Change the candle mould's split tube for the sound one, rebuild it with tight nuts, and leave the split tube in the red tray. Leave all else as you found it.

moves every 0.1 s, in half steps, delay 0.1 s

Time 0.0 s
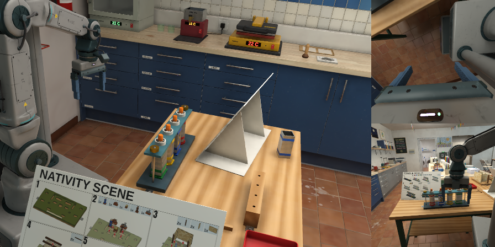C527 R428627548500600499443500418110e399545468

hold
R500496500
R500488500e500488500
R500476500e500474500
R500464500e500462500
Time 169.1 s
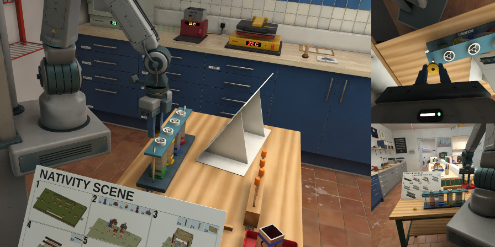C527 R491630486500600500547500588027e433505492

R500518500
R500536500
R502544501
R500538500
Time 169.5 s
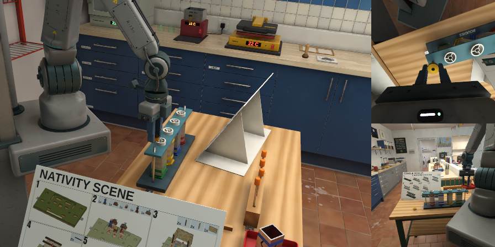C527 R491636486500600500547500588027e437507487

R500530500
R500522500
R500518500
R498516499
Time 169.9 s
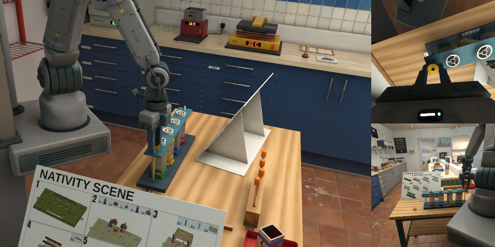C527 R491642486500600500547500588027e442510484

R500510500
hold
hold
R500504500500548500500
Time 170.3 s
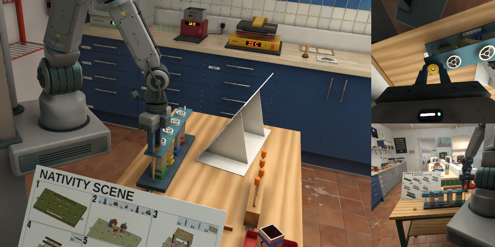C527 R491642486500600500547500588027e442510484

R500504500500596500500
R500504500500616500500
R500504500502616501500
R500504500502618501500
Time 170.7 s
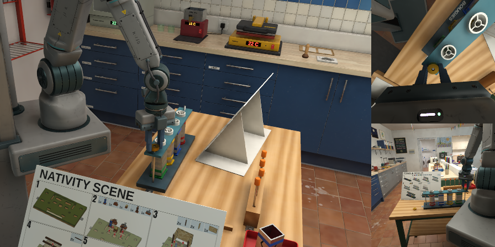C527 R491642486500600500595500532027e444509489

R500504500501618498500
R500504500501618498500
R500504500502618501500
R500504500502618501500
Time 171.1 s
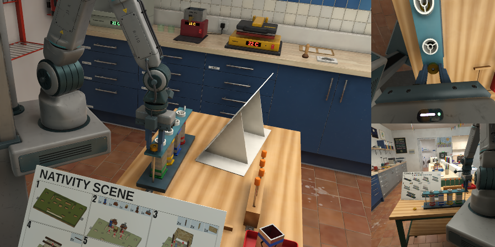C527 R491643486500600500586500449027e446508495

R500504500501618498500
R500504500500618500500
R500504500502618501500
R499504502502618499500
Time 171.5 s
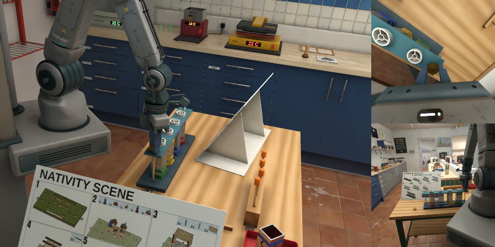C527 R491643486500600500529500404027e448508499

R499504502502618499500
R499504502502618501500
R499504502502618501500
R499504502502618499500
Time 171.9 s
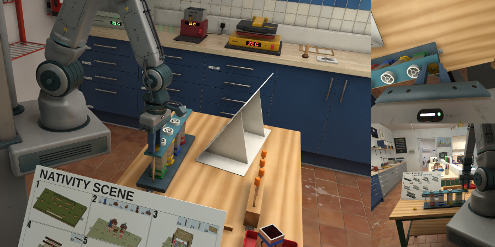C527 R491643485500600499438500422027e450508505

R499504502502618499500
R499504502502618499500
R501504502502618499500e510504515
R501504502502618499500
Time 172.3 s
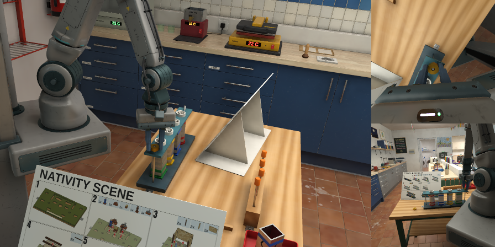C527 R491643485500600499400500496027e452509510

R501504502502618499500
R501504502502618499500
R501504502502618499500
R503504503502618499500
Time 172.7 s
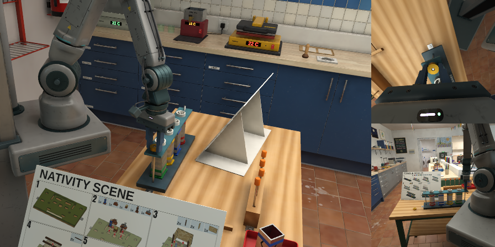C527 R490643485500600499424500565027e453509514

R503504503502618499500
R503504503501618498500
R503504503501618498500
R503504503502618499500
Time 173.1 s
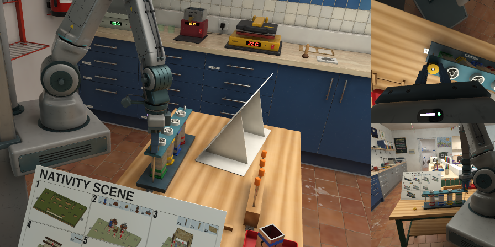C527 R490643485500600500499500600027e456511520

R503504503502610499500
R503504503501570498500
hold
hold
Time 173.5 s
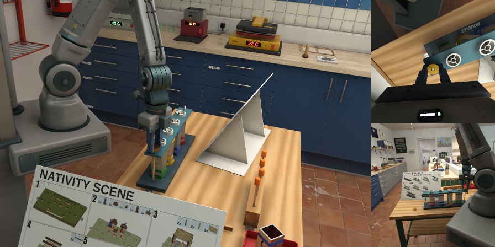C527 R490643485500600499558500581027e459513528

hold
R503504503502502499512
hold
R502504501500500500500
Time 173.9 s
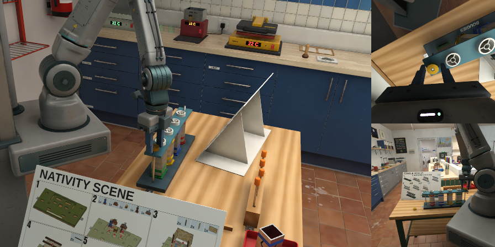C527 R491643486500600500559500581039e459514528

hold
hold
hold
R500500500500474500500
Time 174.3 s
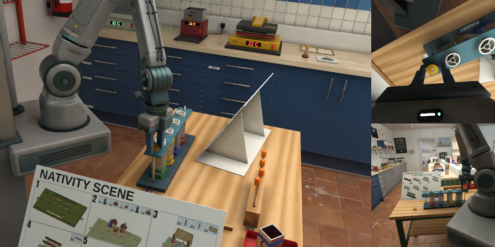C527 R491643486500600500559500581039e460514528

R500500500500426500500e487488465
R501498498500392500500
R501498498500380500500
R500500500498378499500
